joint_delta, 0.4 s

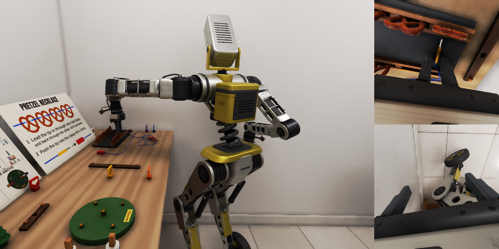R joints -57 0 19 135 15 -80 94, 80 -302 661, 0 -2 -100, -96 30 0, 110. L joints 87 50 -105 67 100 -74 -110, 514 368 807, -5 -6 -100, 82 -58 0, 18. Torso joints 362. Base. Camera -709 678 1208, 80 -53 -27, -54 -84 4

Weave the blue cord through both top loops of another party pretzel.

L511515486562445526561500 B500500500
